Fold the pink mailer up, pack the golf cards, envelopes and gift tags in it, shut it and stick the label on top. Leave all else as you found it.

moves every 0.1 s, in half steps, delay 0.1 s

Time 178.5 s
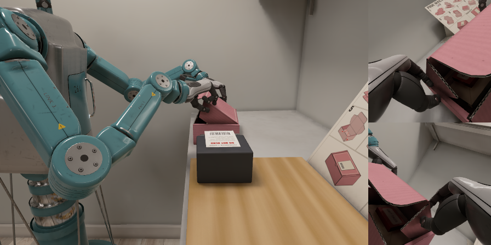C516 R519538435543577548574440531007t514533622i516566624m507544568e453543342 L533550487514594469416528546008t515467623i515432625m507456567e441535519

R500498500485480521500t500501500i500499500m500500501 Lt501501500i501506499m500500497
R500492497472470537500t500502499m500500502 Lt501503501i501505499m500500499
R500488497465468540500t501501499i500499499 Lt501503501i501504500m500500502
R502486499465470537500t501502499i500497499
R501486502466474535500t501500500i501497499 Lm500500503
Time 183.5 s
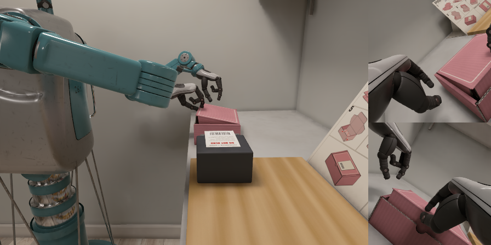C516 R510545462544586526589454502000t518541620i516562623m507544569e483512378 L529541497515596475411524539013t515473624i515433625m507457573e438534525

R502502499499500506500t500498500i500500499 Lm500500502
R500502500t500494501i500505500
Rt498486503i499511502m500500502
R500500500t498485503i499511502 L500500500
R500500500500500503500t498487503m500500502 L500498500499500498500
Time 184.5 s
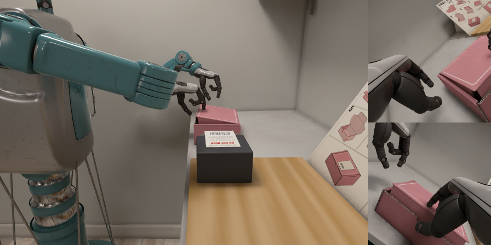C516 R509547461528593522596471501024t515520624i515576626m506544574e483512377 L529541497518595473412527538013t515473624i515433625m507457574e437535525

R496522495499500516500
R496518495499500508500i500498500
R498508494499502506500t500499500i500499500
R499492491498504501500t500499500
R496474491496504498500t500497500i500501500e507480503
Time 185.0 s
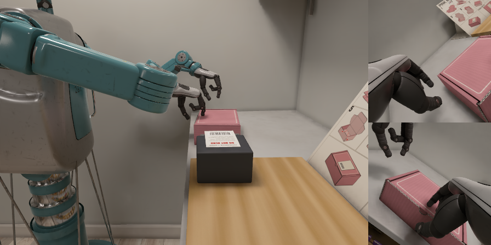C516 R508550459521596520598479500025t515519624i515575626m506544574e482513376 L529541497518595473412527538013t515473624i515433625m507457574e437535525

R493454490495506496500i500502500e509470509
R494456492495506496500e507476510
R496474495
R500494500499500498500
hold
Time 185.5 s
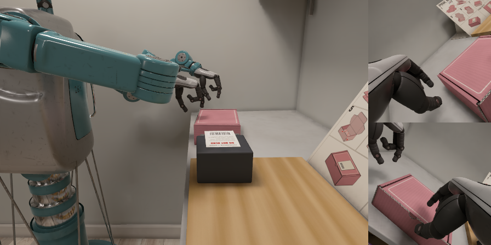C516 R507542457524596517597476498029t515517624i515577626m506544574e484509377 L529541497518595473412527538013t515473624i515433625m507457574e437535525

hold
R500500500
hold
R499498498
R496496498
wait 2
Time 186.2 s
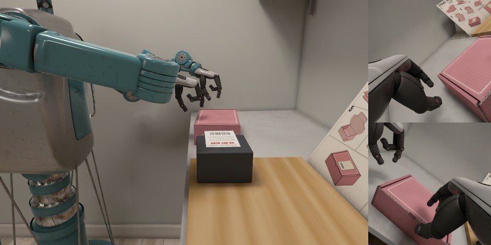C516 R506542457524596517597476498029t515517624i515577626m506544574e484509377 L529541497518595473412527538013t515473624i515433625m507457574e437535525

hold
B500502496
B499509482
B499518466
B499523457
B499522459
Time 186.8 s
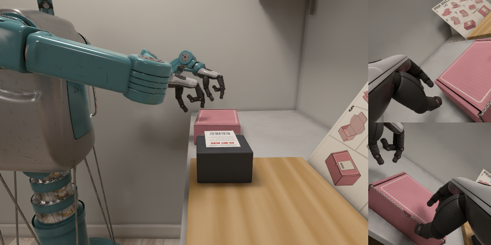C516 R507542451526596514596476488029t515517624i515577626m506544574e477509375 L534541489515595471416527547013t515473624i515433625m507457574e444535526

B499515473
hold
hold
hold
hold
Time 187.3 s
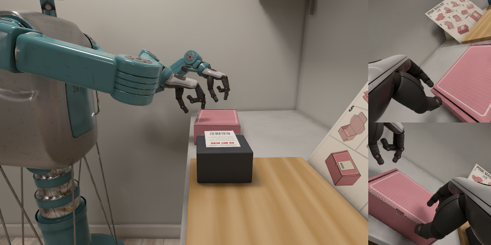C516 R507542450526596514596476485029t515517624i515577626m506544574e474509374 L535541486514595471418527550013t515473624i515433625m507457574e448535527

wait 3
Rt500499500i500501500
Rt500495501i501507501m500500508
Rt500485501i504514501m499507528
Rt500477500i506522500m499533546
Rt500478498i506521498m501557540
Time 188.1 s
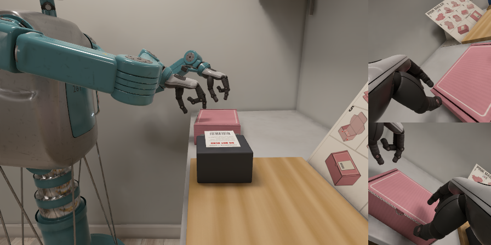C516 R507542450526596513596476485046t515506626i518589627m505546595e474509374 L535541486514595471418527550013t515473624i515433625m507457574e448535527

Rt500486497i505513497m501548519
Rm501531503
Rm501513499
hold
Rt500504501i500496501m500497500
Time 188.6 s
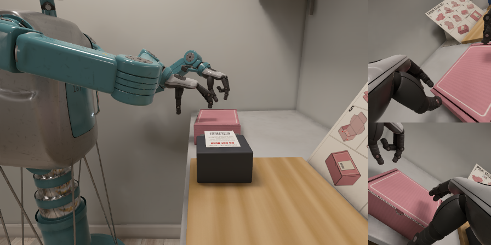C516 R507542450526596513596476485096t515488623i524606624m506605625e474509374 L535541486514595471418527550013t515473624i515433625m507457574e448535527

R500498500500498500500
R500494497t500506501i500495501m500499500
R501492494499496498500t500506501i500494501m500495500
R499494491500496497500t501508502i500496501m500496500
R499496488500496497500t500501500i500499500m500499500
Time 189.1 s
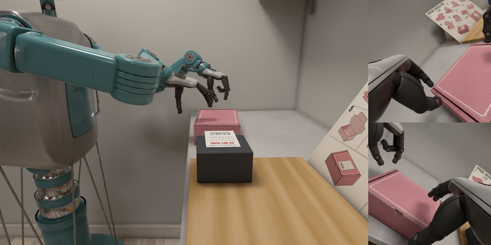C516 R507541449527595514596475487089t515495624i524599626m506600625e474508372 L535541486514595471418527550013t515473624i515433625m507457574e448535527

R499496486499496496500t500503500i500495500m500496500
R498496484498496494500t500506499i500491499m500495500
R499496481498496494500t500504500i500496500m500494500
R499496481498496494500t500503500i500496500m500495500
R498496477500498493500t500504500i500495500m500494500
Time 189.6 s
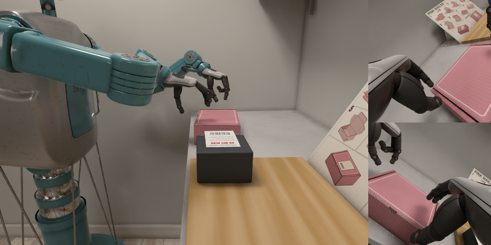C516 R507539445531594514595470491075t515502625i524591626m506593625e474508367 L535541486514595471418527550013t515473624i515433625m507457574e448535527

R498498474500498493500t500509500i500496500m500490500
R499500471499498491500t500504500i500496500m500494500
R497500472497498490500t500503500i500495500m500495500
R498498470497498490500t500504500m500495500e494494467
R498500467499498488500t500508500i500495500m500495500e491492464
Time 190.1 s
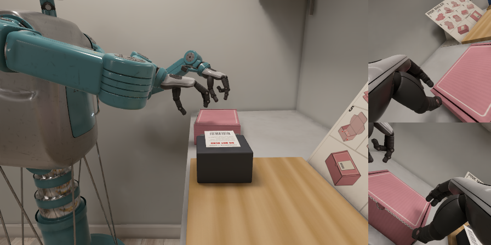C516 R507539437539591514592462494058t515509625i524583625m506583625e472507359 L535541486514595471418527550013t515473624i515433625m507457574e448535527

R497500465499498488500t500504500i500495500m500495500
R496500464498498487500t500503500i500495500m500495500
R498500462498498487500t500503500i500495500m500495500
R496502461498500487500t500504500i500495500m500496500
R495502459498500484500t500504500i500496500m500496500
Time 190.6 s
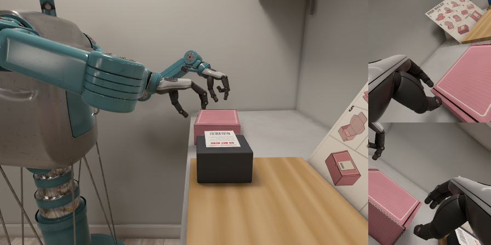C516 R506538428548587513588452496045t515516625i524576626m506575625e468507349 L535541486514595471418527550013t515473624i515433625m507457574e448535527

R495502459498500484500t500505500i500497500e484498460
R497502458498500484500t500506499i500496499m500497499e482496461
R497502455497500482500t500501500i500499500m500499500e478500462
R496502454497502482500t500503499i500498500m500499500e475502462
R497508448496504478500t500509498i500496499m500496499e472508461
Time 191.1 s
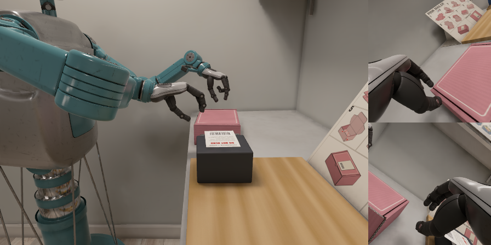C516 R505539417561578512579439497035t515521624i524571625m506571625e462507338 L535541486514595471418527550013t515473624i515433625m507457574e448535527

R495516442495506472500t500502500i500499500m500499500e468514459
R494526430491508464500t500503500i500499500m500499500e462522461
R493530421490510458500t500496501i500502501m500501501e460526465
R492524441491508467500
R497512475
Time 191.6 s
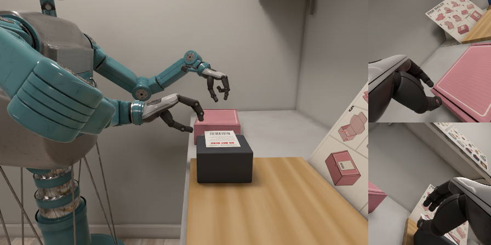C516 R504544398583556502556417497031t515524624i524570626m506570625e453513329 L535541486514595471418527550013t515473624i515433625m507457574e448535527

Rt500499500
hold
hold
R515508497497504490500t500501500i500499500m500499500
R533516494494508482500t500502500i500498500m500498500
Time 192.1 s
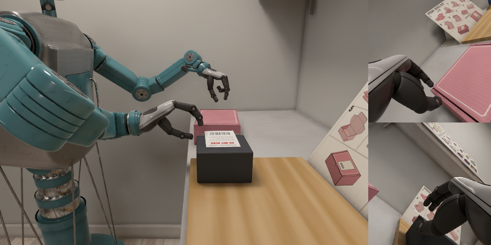C516 R506544397585552500552415497032t515523624i523570626m506570625e453514330 L535541486514595471418527550013t515473624i515433625m507457574e448535527

R538514495496508484500t500504499i500497499
R533506498497504490500t500501500i500498500m500498500
R524502500t500501500
R519500499500500497500t500505499i500497499m500497499
R512500499t500499500i500499500m500499500
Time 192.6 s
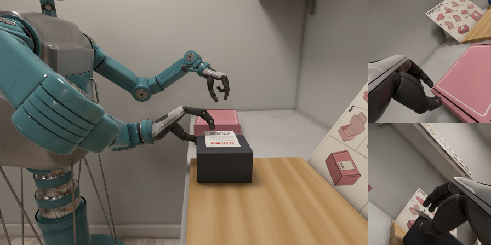C516 R514546396590544496544410498023t515528623i523566625m506566625e455516333 L535541486514595471418527550013t515473624i515433625m507457574e448535527

Rt500504499i500497499m500498499
Rt500498501i500501500m500501500
Rt500499501i500500501m500500501
Rt500499500i500501500m500500501
Rt500506499i500497499m500497499
Rt500501500i500499500m500499500
Rt500500501i500499501m500498500
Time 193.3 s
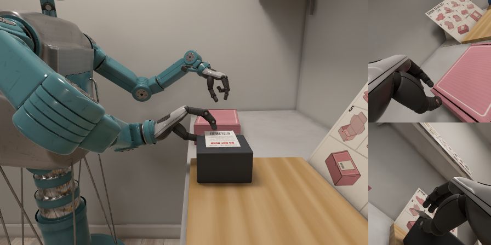C516 R514546396590544496544410498021t515529624i524565625m506565625e455516333 L535541486514595471418527550013t515473624i515433625m507457574e448535527

Rt500499500i500501500m500499500
Rt500506499i500498499m500497499
Rt500501500i500499500m500499500
Rt500505499i500497500m500498499
Rt501508498i499495499m500496499
Rt500501501i500498501m500498501
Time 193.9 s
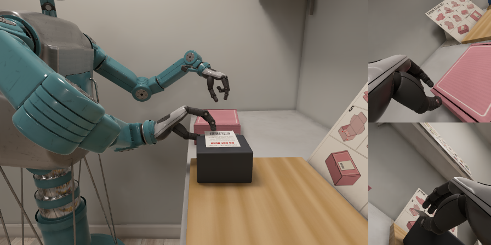C516 R514546396590544496544410498012t516535623i523561625m506561624e455516333 L535541486514595471418527550013t515473624i515433625m507457574e448535527

Rt500498501i500501501m500501501
Ri501501501m500501501
Ri501499500
Rt500501501i500496500m500497500
Rt500501500i500498499m500499499
Rt500507499i499496499m500497499
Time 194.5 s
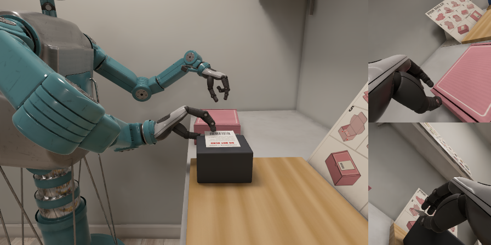C516 R514546396590544496544410498011t516534624i524559625m506559625e455516333 L535541486514595471418527550013t515473624i515433625m507457574e448535527

Rt500501500i500499500m500499500
Rt500505499i500497500m500498500
Rt500499501i500500501m500499501
Rt500502500i500499500m500499500
Rt500500501i500498500m500499500
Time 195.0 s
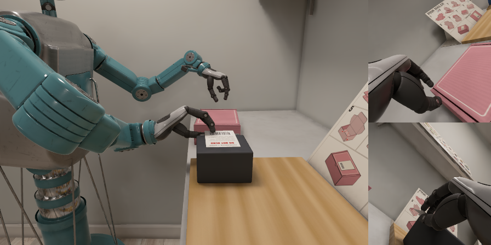C516 R514546396590544496544410498005t515537624i524557626m506558625e455516333 L535541486514595471418527550013t515473624i515433625m507457574e448535527

Rt500504500i500494500m500495500
Rt500504500
Rt500505500i500495500m500495500
Rt500503499i499496499m500499499
Rt500508497i499494498m500497498
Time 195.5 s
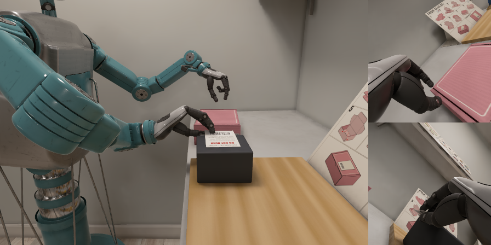C516 R514546396590544496544410498000t516539625i524553627m506554626e455516333 L535541486514595471418527550013t515473624i515433625m507457574e448535527

Rt501513495i498492497m500495497
Rt501513495m499494497
Ri497492496m499494497
R500494500499500496500 L504498495502512503500i500501500
R502480499499500488500 L509496489506530508500t501491498i501510498m500499499
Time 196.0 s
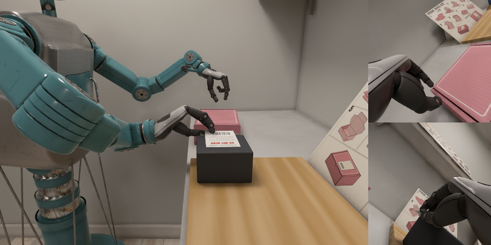C516 R515545396591542496542409498000t515542624i523553626m506553625e455516333 L536541486511595471420525555013t515473624i515433625m507457574e449534527

R503468500499500486500 L512492482508544511500t500499500i500502500m500499500
R506460501499500488500 L509490479509550513500t500498501i500503501
R508458501500498493500 L511492477511550512500t500500501i500502501
R507456500 L511492475510550510500t500497501i500505500
R504450499500500497500 L508494480509540509500t500496500
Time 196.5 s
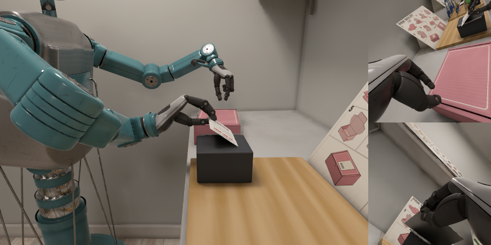C516 R516535396594535496535406498000t515542624i523552625m506553625e455513331 L538539481491597479447513584006t515469624i516440626m507456574e464515518

R502444499e503470490 L503496490505520504500t500497499i500504499
R500442500e503468490 Lt501488496i502512496m500500498
R498450501e501474492 L498500501t500498499i500502499m500500501
R501466504 Lt500493498i501506498m500500499
R503484510 Lt501488496i502511495m500500497
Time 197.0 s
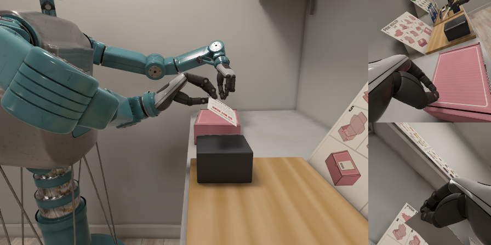C516 R516521396594534496534406498000t515542624i523552625m506553625e456506329 L538539479488598482455510589000t516460622i517448623m507456573e467509515

R504498522 Lt502484494i503515493
R506502535500502500500 Lt501489496i502510496m500500497
R507504551 Lt499507502i498492503m499500504
R511506566500504500500
R511508581e531540577 Li498493502
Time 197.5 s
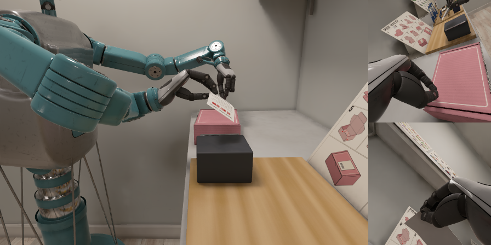C516 R518522407594534494534406497000t515542624i523552625m506553625e462511339 L538539479488598482455510589000t515463623i516444625m506456573e467509515

R512510592500504500500e520558586 Lm500500501
R516514604500504500500e511570601
R517518616500504500500e510562616
R518522628500504500500e504550633
R521526638499506498500e492544646 Lt500499500
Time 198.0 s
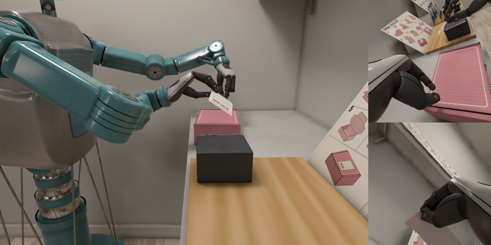C516 R523526436593534490534406496000t515542624i523552625m506553625e466526368 L538539479488598482455510589002t515466624i516441626m506456575e467509515

R521530638500506500500e483528651
R519532632500504500500e475508646
R519530622500502500500e467494639
R511522583
hold
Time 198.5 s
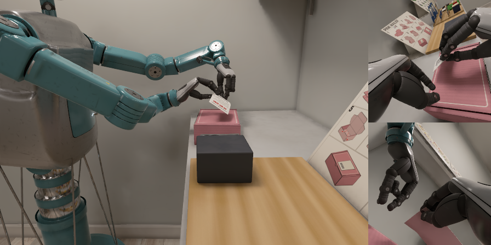C516 R527534468593534485534406495000t515542624i523552625m506553625e459529404 L538539480488598482455511589001t515465624i516441626m506456575e467509515

hold
R502500499500500500500
R501500502500500500500
hold
R500506497
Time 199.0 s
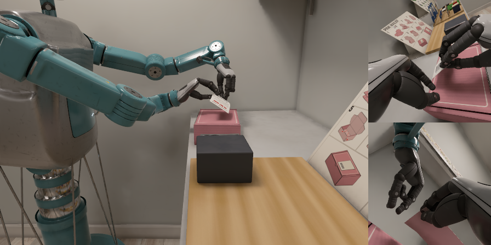C516 R527534468593534486534406495000t515542624i523552625m506553625e459529405 L538539480488598482455511589001t515465624i516441626m506456575e467509515

R500524497
R500538500
R498536501
R496528501
R491526501
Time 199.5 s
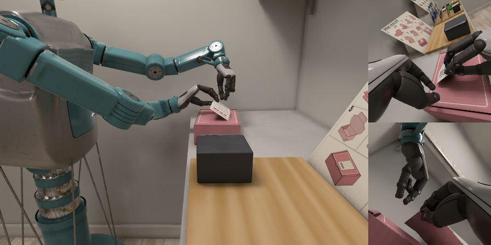C516 R527542467593534486534406495000t515542624i523552625m506553625e456531406 L538539479488598482455510589001t515465624i516441626m506456575e467509515

R485526503
R485526503
R488524501e481518504 L500502490503500500500
R494514499 L497510465507500503500
L492518441511500505500
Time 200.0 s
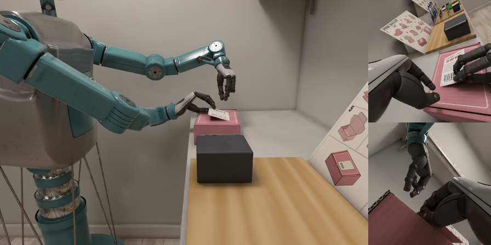C516 R524548468593534486534406495000t515542624i523552625m506553625e452535408 L538539477487598484455508589001t515465624i516441626m506456575e467510514

L490526431513500508500
L492534437512500506500
L495542462
L498540487
L499524498
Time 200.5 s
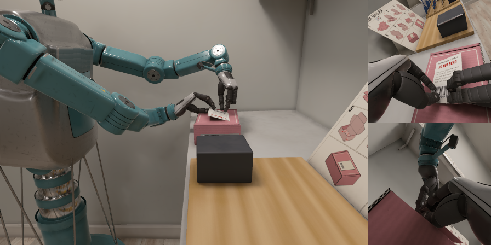C516 R524548468593534486534406495000t515542624i523552625m506553625e452535408 L536549464483598491454500589001t515465624i516442626m506456575e467513506

hold
hold
hold
L500510503t501500501
L500514503i500498500
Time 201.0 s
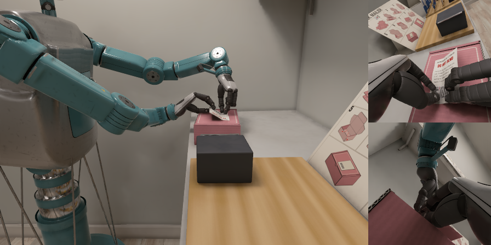C516 R524548468593534486534406495000t515542624i523552625m506553625e452535408 L536549464484598491454500589000t515464624i516442625m506456574e467513506

L498516501
L498516501
Rt502510497i499493498m500494497 L498518501t500501500
hold
hold
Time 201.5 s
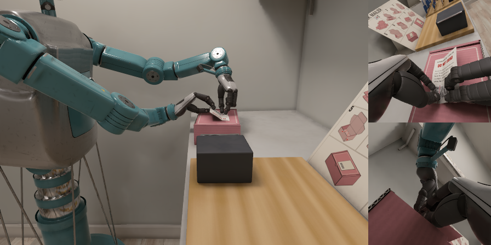C516 R524547468593534486534406495000t515542624i524552626m506553625e452535408 L536549464484598492454500589000t515464624i516442625m506456574e467513506

hold
L498518501i499499501
hold
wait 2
R501498502t502509496i499495497m499495497 Li499497500
R503494500t501504499i499498499m500498499 L500520503
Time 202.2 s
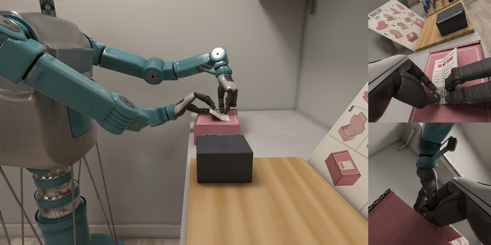C516 R524547468593534486534406495000t515541624i524552626m506553625e452535408 L536549464484598491455500589001t515465624i516443625m506456574e467513506

R503492500t500499500i500501500m500501500
R503492500 Li499497501
R503494500t500499499i500502500m500502500 Lt499501500
R503496500t500502499i500501500m500501500
Rt500500499i500503500m500503500 L497520502
